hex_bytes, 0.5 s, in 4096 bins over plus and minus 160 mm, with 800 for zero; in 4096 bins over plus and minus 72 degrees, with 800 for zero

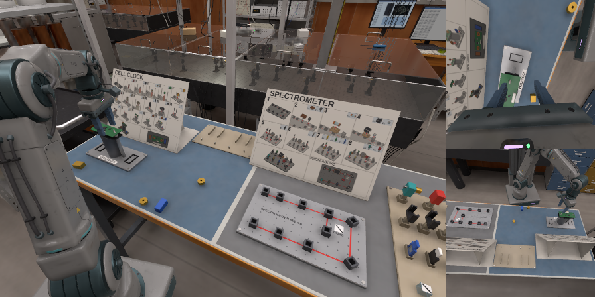R -425 420 661, 0 100 0, -15 0 -99, 57. Base. Camera 595, -1 62 78, 100 1 0

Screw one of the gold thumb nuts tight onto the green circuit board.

AEDB339C68007FF4599DC800800800
